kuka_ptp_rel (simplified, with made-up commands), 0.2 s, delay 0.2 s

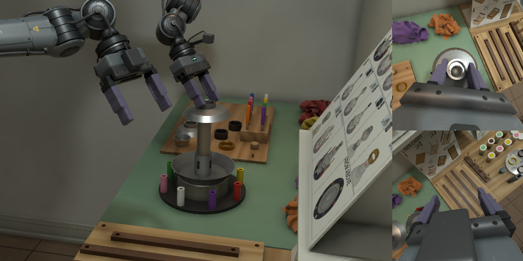R joints -18 58 -22 143 22 -88 61, 371 -335 1197, 56 -32 -77, -50 -87 0, 94. L joints 68 28 -105 113 -35 -54 -62, 440 -10 1111, 54 -32 -78, -50 -87 1, 47. Torso joints 771. Camera 635 -1253 1561, -16 91 -39, 98 19 2

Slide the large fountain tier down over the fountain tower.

L: PTP_REL {A1 -0.22, A2 0.01, A3 -0.65, A4 -0.14, A5 1.24, A6 -0.18, A7 -0.77}
L: GRIP(37.2)
